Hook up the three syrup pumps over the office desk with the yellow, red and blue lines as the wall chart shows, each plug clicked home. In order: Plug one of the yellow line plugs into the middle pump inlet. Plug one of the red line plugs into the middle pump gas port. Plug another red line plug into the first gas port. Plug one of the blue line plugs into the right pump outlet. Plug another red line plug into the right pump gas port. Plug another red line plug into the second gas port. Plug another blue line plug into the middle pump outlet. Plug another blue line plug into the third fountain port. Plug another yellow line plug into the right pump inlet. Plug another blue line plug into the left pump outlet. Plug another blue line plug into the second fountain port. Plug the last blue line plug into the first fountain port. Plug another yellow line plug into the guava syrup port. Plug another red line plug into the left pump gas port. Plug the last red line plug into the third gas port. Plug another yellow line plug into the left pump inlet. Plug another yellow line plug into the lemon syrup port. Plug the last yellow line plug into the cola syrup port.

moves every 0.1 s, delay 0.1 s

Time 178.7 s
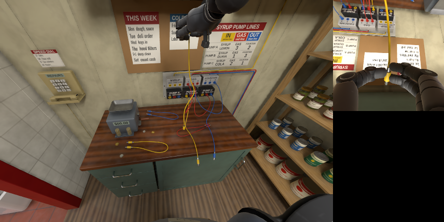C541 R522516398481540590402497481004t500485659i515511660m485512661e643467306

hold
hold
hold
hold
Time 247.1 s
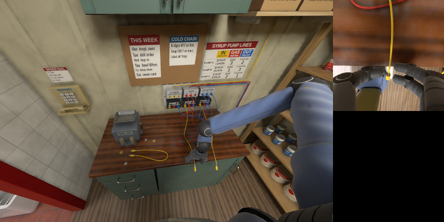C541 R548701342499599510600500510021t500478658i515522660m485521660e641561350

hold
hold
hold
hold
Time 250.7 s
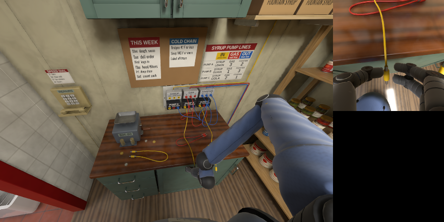C541 R551713335503583555600500495021t500478658i515522660m485521660e625584357

hold
R498498496497499499500e504481502
R497498496495497499500e514468499
R494495499495496500500e514467499
R491493500494495501500e510472500
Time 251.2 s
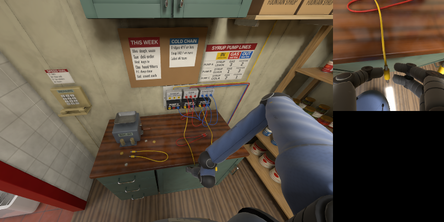C541 R551714335503585552600499497021t500478658i515521660m485521660e630580355

R491494500494495501500e508478498
R494498501496497500500e513491494
R496500501e517501489
R498501500e519505487
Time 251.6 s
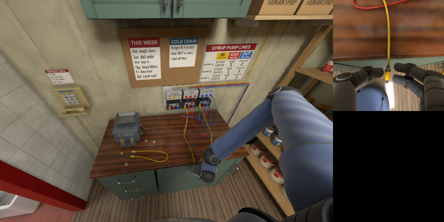C541 R549713335499589546600500503021t500478658i515521660m485521660e632573355

R499501500e518505487
Re513503491
hold
R497498499
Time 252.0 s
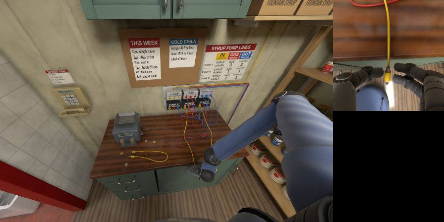C541 R549715336499589546600500503021t500478658i515521660m485521660e637577351

hold
Rt500503500i500497500m500497500
Rt500505500i500495500m500495500
Ri500495500
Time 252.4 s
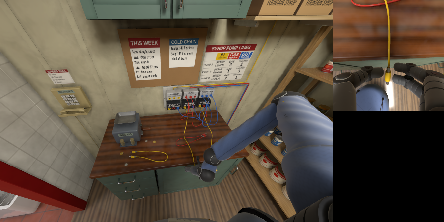C541 R549715336499589546600500503018t500479658i515520660m485519660e637577351

Rt500504500i500495500m500495500
Rt500503500i500495500m500495500
Rt500498500i500495500m500501500
Ri500498500m500501500
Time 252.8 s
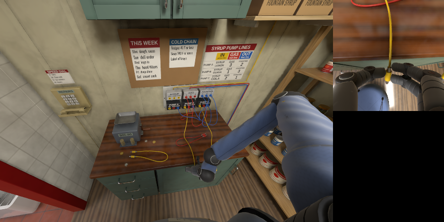C541 R549715336499589546600500503009t500483659i515515660m485515660e637577351

Rt500506496i500496497m500495497
Rt500514492i500491494m500489494
Rt500519489i500487492m500484492
Ri500487492
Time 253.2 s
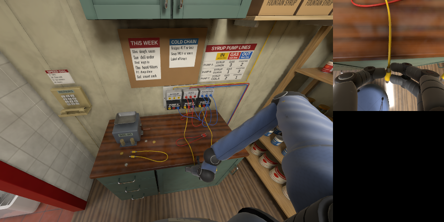C541 R549715336499589546600500503006t500484657i515512659m485514659e637577351

Rt500517490i500487493
Rt500517489i500486493m500484492
hold
R498497499t500518489m500483491
